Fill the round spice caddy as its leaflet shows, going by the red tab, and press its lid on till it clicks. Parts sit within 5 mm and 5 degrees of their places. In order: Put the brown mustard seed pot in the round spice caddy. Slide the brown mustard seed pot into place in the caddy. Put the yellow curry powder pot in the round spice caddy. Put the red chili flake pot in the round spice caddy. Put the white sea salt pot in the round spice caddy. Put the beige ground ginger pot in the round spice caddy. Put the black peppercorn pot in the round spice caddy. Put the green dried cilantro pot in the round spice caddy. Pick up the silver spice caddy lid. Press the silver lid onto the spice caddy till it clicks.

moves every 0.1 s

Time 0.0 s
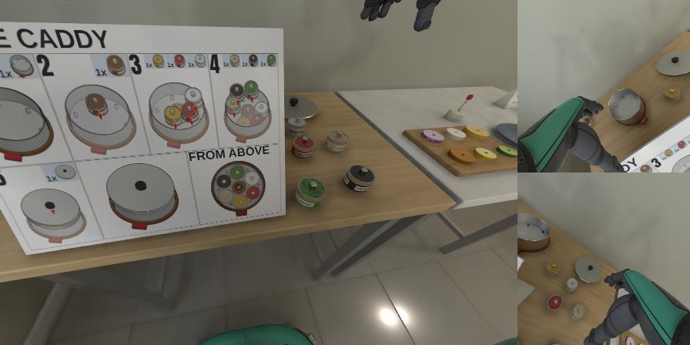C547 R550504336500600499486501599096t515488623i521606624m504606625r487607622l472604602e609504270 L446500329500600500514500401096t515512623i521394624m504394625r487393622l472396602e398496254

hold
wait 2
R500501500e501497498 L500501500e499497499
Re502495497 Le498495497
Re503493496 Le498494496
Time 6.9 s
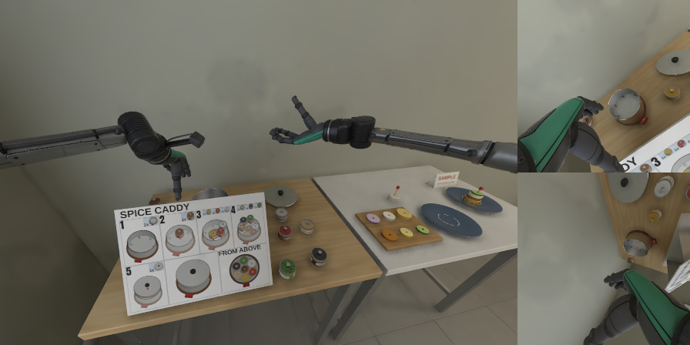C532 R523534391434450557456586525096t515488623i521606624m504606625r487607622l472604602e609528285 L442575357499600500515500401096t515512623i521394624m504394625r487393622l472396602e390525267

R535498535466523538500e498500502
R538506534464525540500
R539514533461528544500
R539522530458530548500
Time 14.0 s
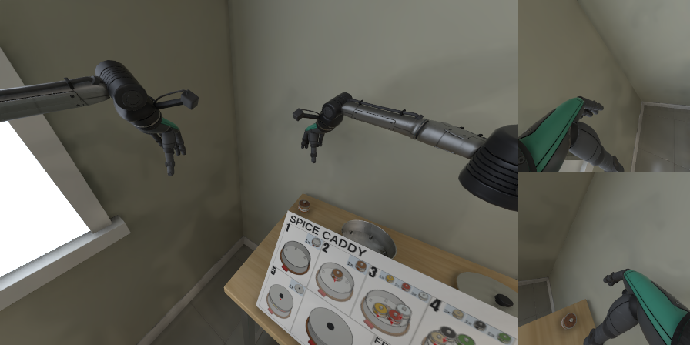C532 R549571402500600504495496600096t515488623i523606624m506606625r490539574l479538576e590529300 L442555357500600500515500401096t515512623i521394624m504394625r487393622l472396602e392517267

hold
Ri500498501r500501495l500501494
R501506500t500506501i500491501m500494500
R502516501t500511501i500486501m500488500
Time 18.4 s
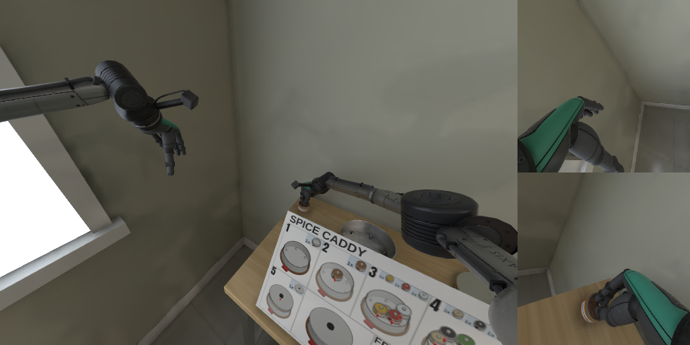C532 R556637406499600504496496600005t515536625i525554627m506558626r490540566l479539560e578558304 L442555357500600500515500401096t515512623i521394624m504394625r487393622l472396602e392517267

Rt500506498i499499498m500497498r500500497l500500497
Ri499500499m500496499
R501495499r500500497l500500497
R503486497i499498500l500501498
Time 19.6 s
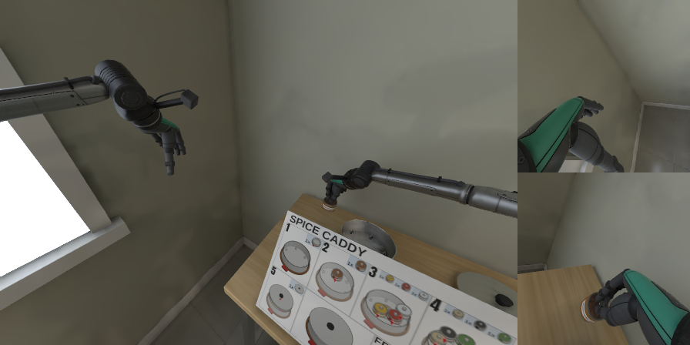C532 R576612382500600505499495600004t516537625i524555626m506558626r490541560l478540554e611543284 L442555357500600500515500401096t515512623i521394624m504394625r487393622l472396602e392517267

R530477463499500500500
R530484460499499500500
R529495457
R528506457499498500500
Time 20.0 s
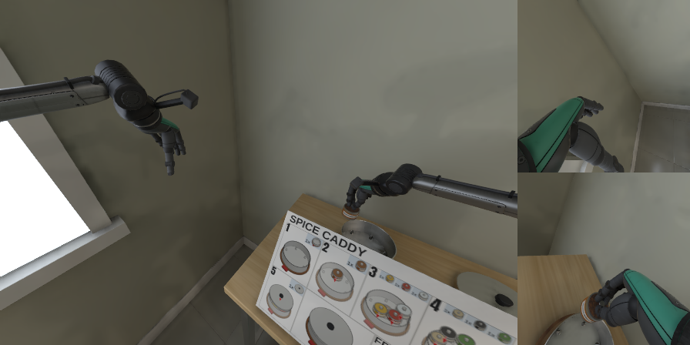C532 R588608365500600505498495600004t515537625i524554626m506558626r490541560l478540554e622541265 L442555357500600500515500401096t515512623i521394624m504394625r487393622l472396602e392517267

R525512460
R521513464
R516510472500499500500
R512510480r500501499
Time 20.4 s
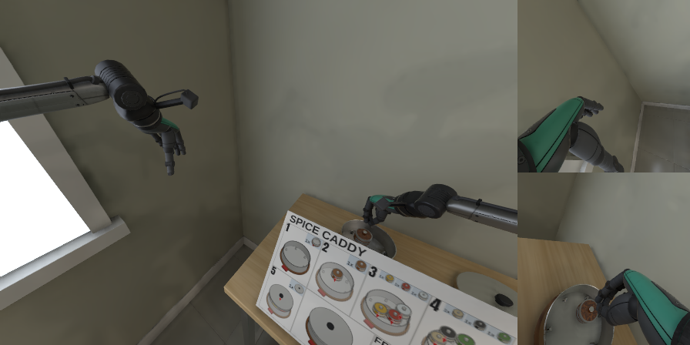C532 R596612351500600505497495600000t515542623i524552625m506554624r490541560l478540554e626540250 L442555357500600500515500401096t515512623i521394624m504394625r487393622l472396602e392517267

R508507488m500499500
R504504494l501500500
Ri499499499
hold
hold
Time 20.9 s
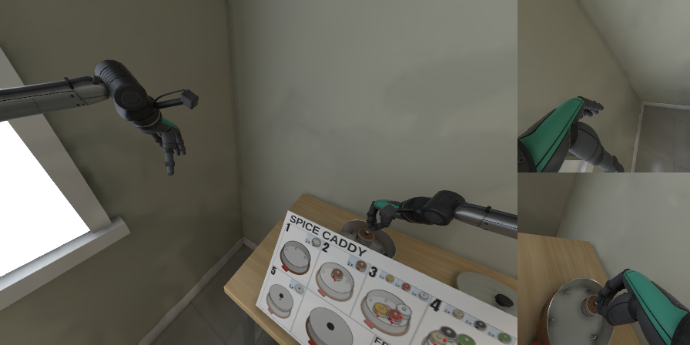C532 R598614349500600504496496600000t515542623i523552625m506554624r490542560l479540554e627540247 L442555357500600500515500401096t515512623i521394624m504394625r487393622l472396602e392517267

hold
hold
R503504505t500494501i501506501m500505501r500499503l500499502
R507509511t500489501i501510501m500509501
R509516516
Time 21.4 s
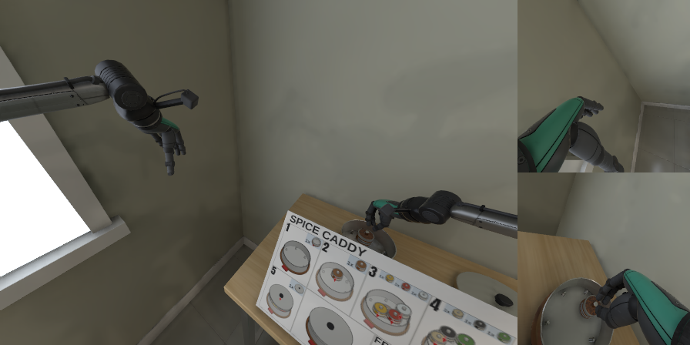C532 R599617352500600504496496600011t515534624i524560625m506560625r490541562l478539556e627541249 L442555357500600500515500401096t515512623i521394624m504394625r487393622l472396602e392517267

R510521517i500505500r500500502l500500502
R507521513r500500502
R504516508500500500500r500500502l501500502
R502508504r500500502l501500502
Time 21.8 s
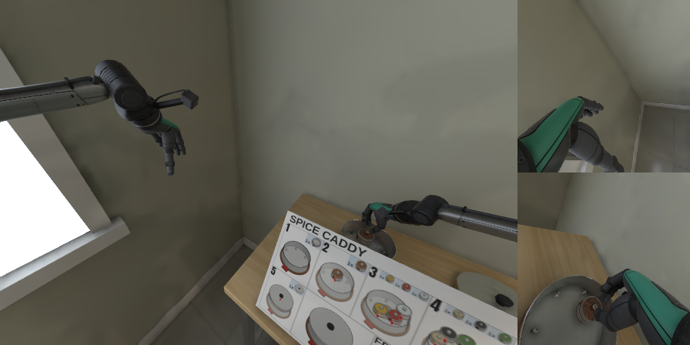C532 R602625357500600504496496600017t515531624i524563625m506562625r490541564l479539558e625542256 L442555357500600500515500401096t515512623i521394624m504394625r487393622l472396602e392517267

hold
hold
hold
R500500500
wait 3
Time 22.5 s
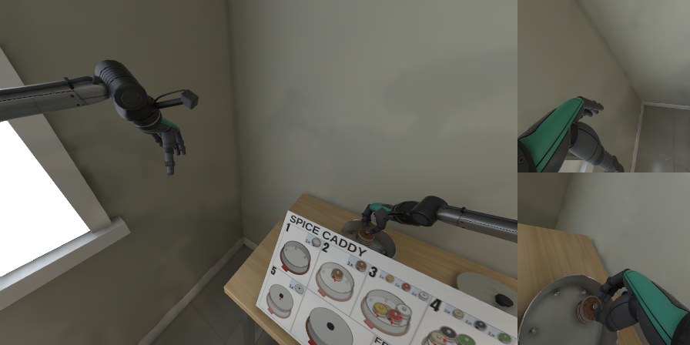C532 R602625357500600504496496600017t515531624i524563625m506562625r490541566l479539559e625542257 L442555357500600500515500401096t515512623i521394624m504394625r487393622l472396602e392517267

R500505500
R500511500
R500514500
R501513500
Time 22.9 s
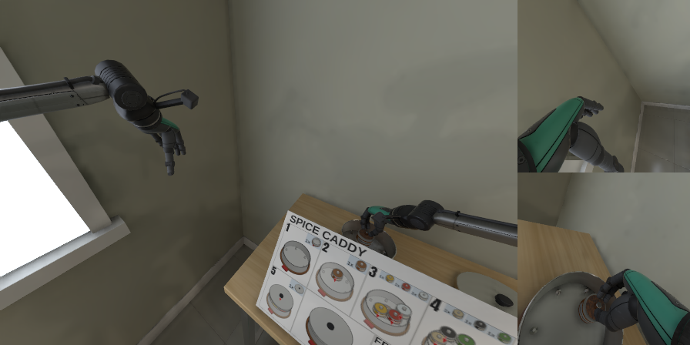C532 R602629357500600504496496600017t515531624i524563625m506563625r490541566l479539559e624543258 L442555357500600500515500401096t515512623i521394624m504394625r487393622l472396602e392517267

R500510500
R500506500
hold
hold
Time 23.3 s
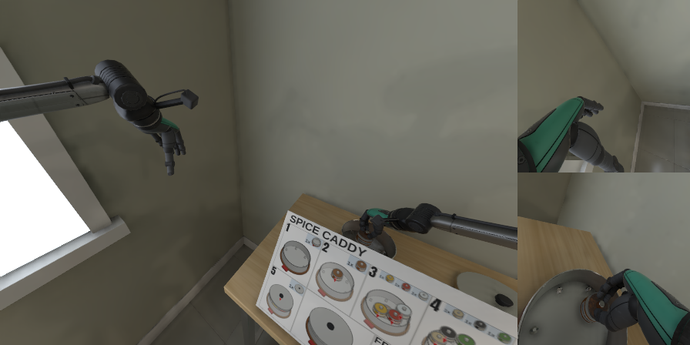C532 R603632357500600504496496600017t515531624i524563625m506563625r490541566l479539559e624544259 L442555357500600500515500401096t515512623i521394624m504394625r487393622l472396602e392517267

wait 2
Rt500504500i500495500m500495500
hold
Rt500504500i500495500m500495500
Rt500504500i500495500m500494500
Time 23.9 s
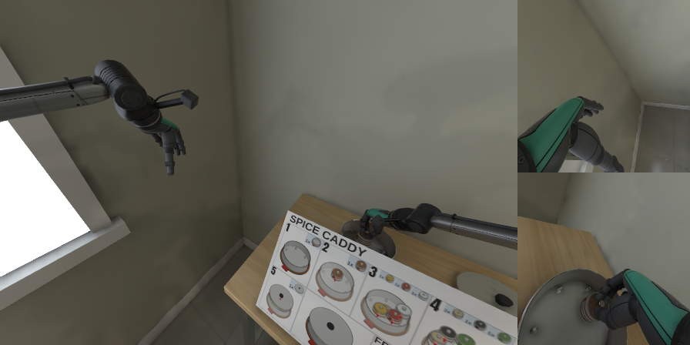C532 R603632357500600504496496600009t515535624i524558625m506558626r490541566l479539559e624544259 L442555357500600500515500401096t515512623i521394624m504394625r487393622l472396602e392517267

Rt500504500i500495500m500499499
Rt499500500i500494500
Rt500503499i499498499m500496498
Rt500505498r500500498l500500498
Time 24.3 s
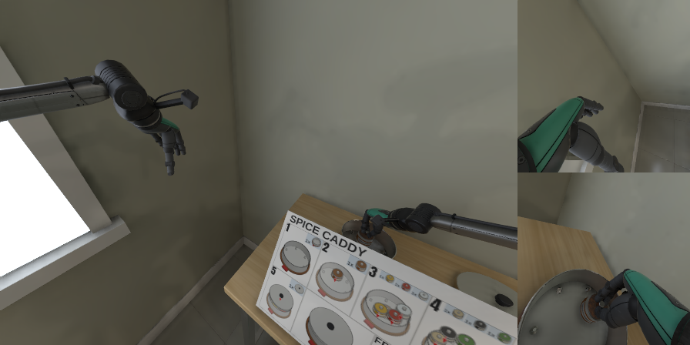C532 R603631357500600504496496600006t515535625i524554626m506557625r490541566l479539559e624544259 L442555357500600500515500401096t515512623i521394624m504394625r487393622l472396602e392517267

R500499500m500495499r500500497
R500497500i500498499r500500497l501500497
R498494497r500500497
R496493493l500501498
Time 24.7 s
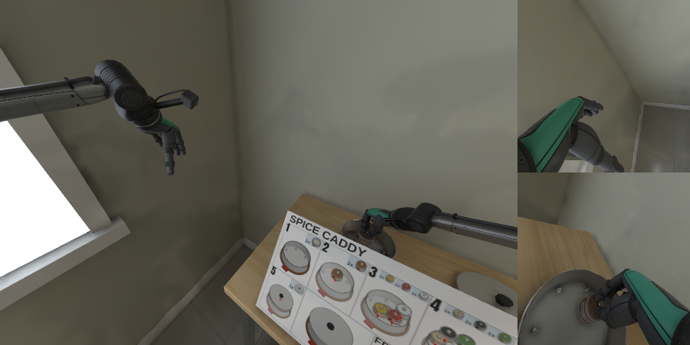C532 R602631356500600504496496600005t515535624i524555625m506556626r490541562l479539556e624543258 L442555357500600500515500401096t515512623i521394624m504394625r487393622l472396602e392517267

R493495488
R490497484
R491499484
R493501488r500501499
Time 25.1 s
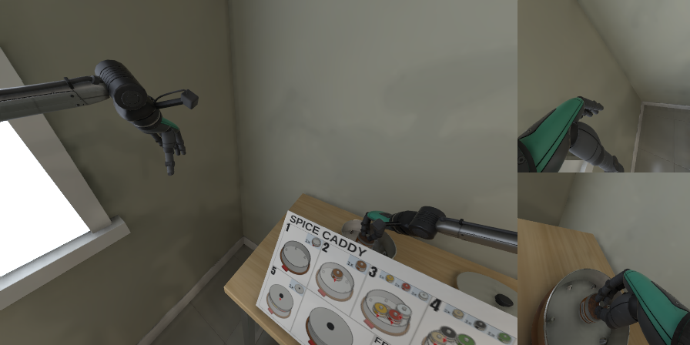C532 R599629351500600504496496600005t515535624i524555625m506556626r490541561l478540555e626542254 L442555357500600500515500401096t515512623i521394624m504394625r487393622l472396602e392517267

R496502493t501506499l501500499
hold
hold
hold
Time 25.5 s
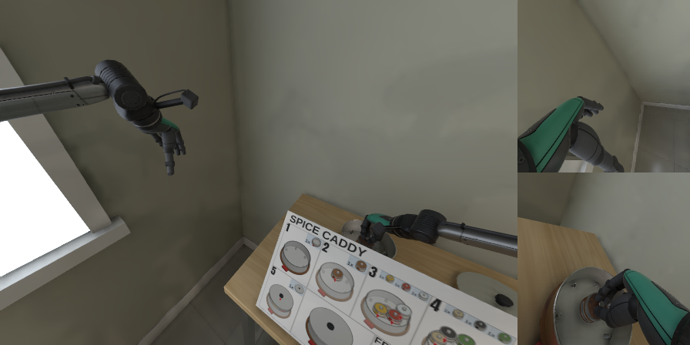C532 R598630349500600504496496600005t516536625i524555625m506556626r490541560l479540554e626542253 L442555357500600500515500401096t515512623i521394624m504394625r487393622l472396602e392517267

hold
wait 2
R499502500500500499500
R499504500
R499504500500500498500
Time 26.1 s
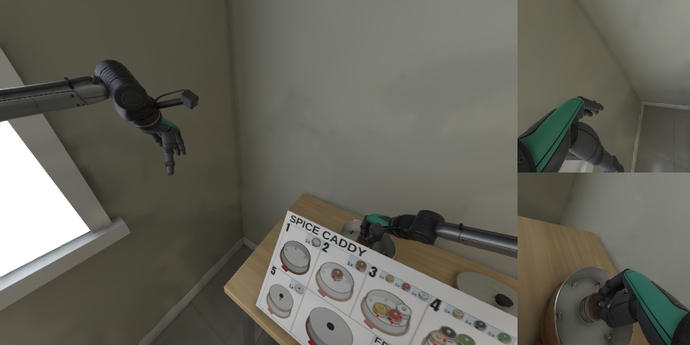C532 R598631349501600504496496600005t516536625i524555625m506556626r490541560l479540554e626542254 L442555357500600500515500401096t515512623i521394624m504394625r487393622l472396602e392517267

R500503500
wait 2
Rt500504498m500497499
Rt500501500i500499500m500499500
Rt500499500i500501500m500501500
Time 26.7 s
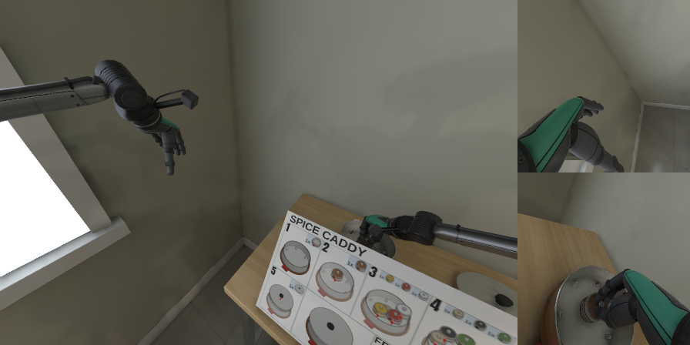C532 R598631349502600504496496600007t516535625i525555625m506557626r490541560l479540554e626543254 L442555357500600500515500401096t515512623i521394624m504394625r487393622l472396602e392517267

Rt500499500
Rt500498500i500502500m500502500
Rt500497500i500503500m500503500
Rt500496500i500504500m500504500
Rt500495500
R500498500i500501500m500501500
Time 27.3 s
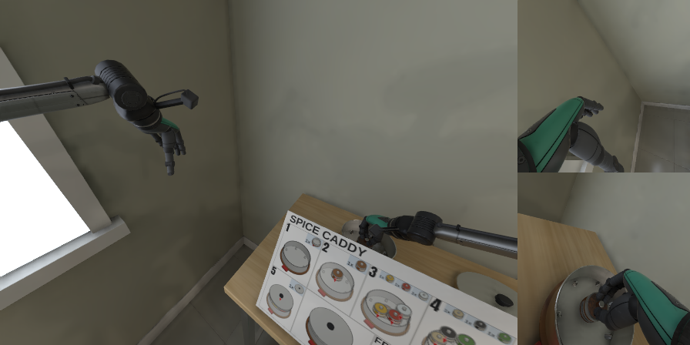C532 R598631349502600504496496600013t516532624i525560625m506561626r490541560l479540554e626543254 L442555357500600500515500401096t515512623i521394624m504394625r487393622l472396602e392517267

R500489500
R502479499500499500500t500499501i500501500m500501500r500500501l500500501
R512476490499495500500t499502500m500500499r500499503l500500502
R524479479499490500500t499503500i499501500r500498503l500500503
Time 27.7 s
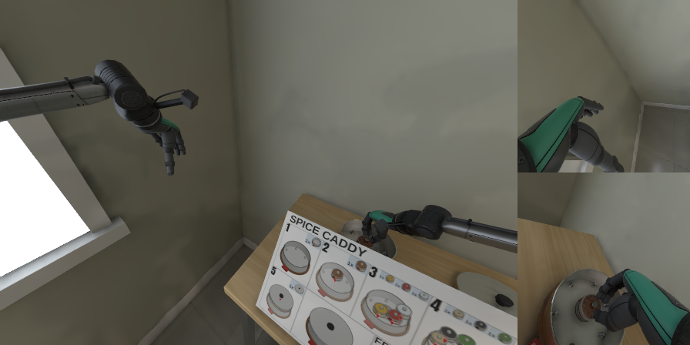C532 R600625347502600503493497600016t516530625i525561625m506561626r490541561l479540555e627541249 L442555357500600500515500401096t515512623i521394624m504394625r487393622l472396602e392517267

R533486472500486501500r500499503
R536492469500484501500r500500502l500500502
R538495470500484500500t500501500r500500502
R537496470500483500500r500500502e500503472
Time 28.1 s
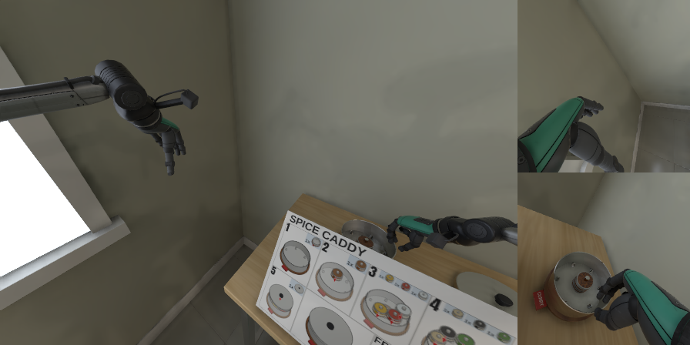C532 R614620335501600504472497596014t515532625i524561625m506561625r490540565l478540558e628537236 L442555357500600500515500401096t515512623i521394624m504394625r487393622l472396602e392517267

R535498467499482501500l500499501
R529501463500482501500
R518510458500483501500
R505517457500484500500
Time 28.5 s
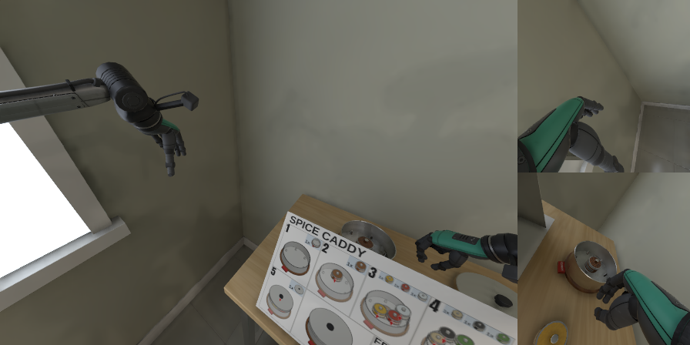C532 R626622320499600504449496586013t515533624i524561625m506561625r490540566l478539559e626541224 L442556357500600500515500401096t515512623i521394624m504394625r487393622l472396602e392518267

R499519460499487500500
R498518465499490500500
R499515474499493500500
R499511483499495501500
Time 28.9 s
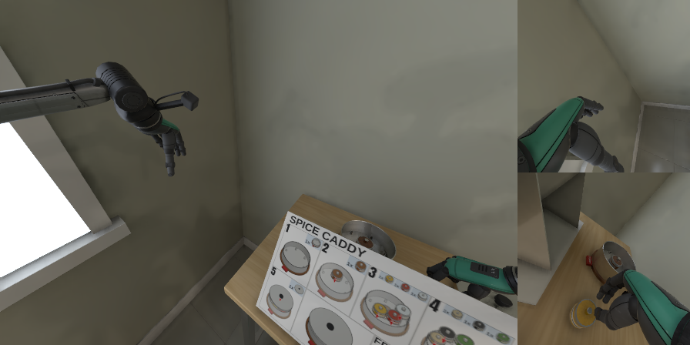C532 R625629305499600503436497577013t515533625i524561625m506561625r490540566l478539559e625543217 L442556357500600500515500401096t515512623i521394624m504394625r487393622l472396602e392518267

R500507491
R500503496
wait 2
R500500500
hold
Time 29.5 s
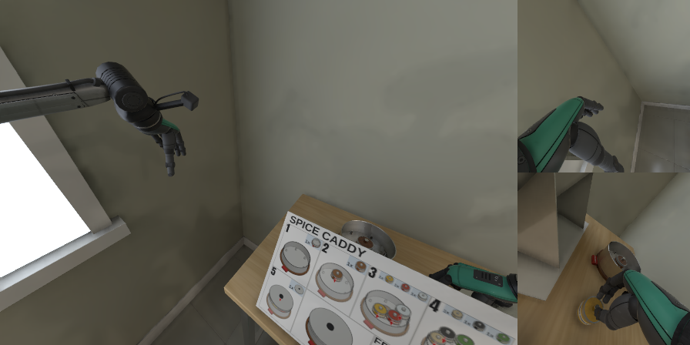C532 R625631303498600502435497576013t515533624i524561625m506561625r490540566l478539559e624543216 L442556357500600500515500401096t515512623i521394624m504394625r487393622l472396602e392518267

hold
R501505501t500498500i500502500m500502500
R502510502501500500500
R502512502
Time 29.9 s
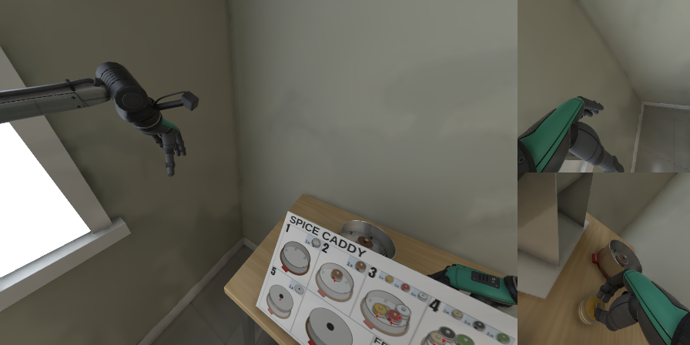C532 R626634303498600503435496576017t515531625i524563625m506563625r490540566l478539559e625544217 L442556357500600500515500401096t515512623i521394624m504394625r487393622l472396602e392518267

R501511501
R500508500
R500505500
hold
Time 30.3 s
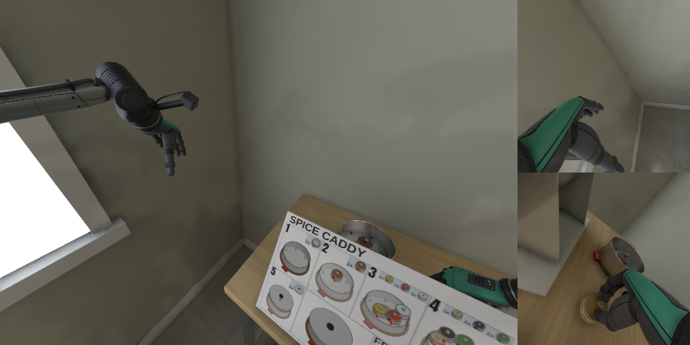C532 R626637304498600503435496576017t516531624i524563625m506563625r490540566l478539559e625545219 L442556357500600500515500401096t515512623i521394624m504394625r487393622l472396602e392518267

R500502499
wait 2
R500501499t500505500i500495500m500496500
hold
Rt500506500i500494500m500495500
